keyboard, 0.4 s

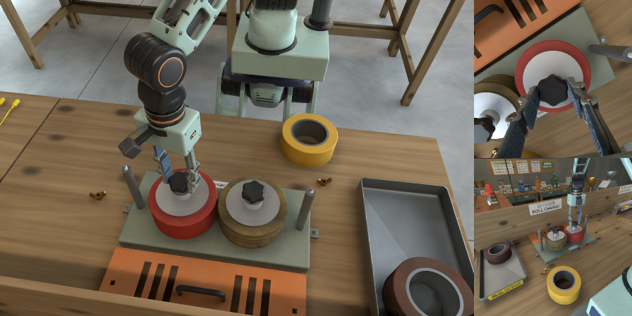R -114 567 407, 0 100 0, -91 0 41, 47. Base. Camera 729, 1 77 63, 100 -1 0

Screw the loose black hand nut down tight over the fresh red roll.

> e1 z14
